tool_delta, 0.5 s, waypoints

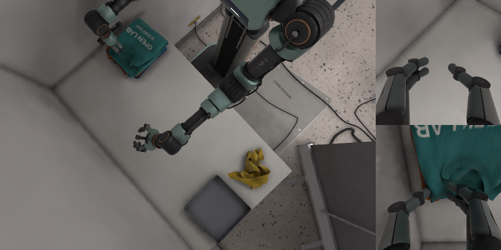R -341 1212 505, 4 100 2, 71 -1 -71, 32, tips 0 -25 145, 12 24 147, -12 24 147. L -210 1168 68, -63 77 13, 21 0 98, 38, tips 0 28 146, 12 -27 146, -12 -27 147. Base. Camera 1322, 0 99 10, 100 0 0

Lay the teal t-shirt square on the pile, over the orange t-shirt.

R500500513500500500501t500500500i500500500m500500500 L500499500499500499499t500500500i500500500m500500500 B500501500
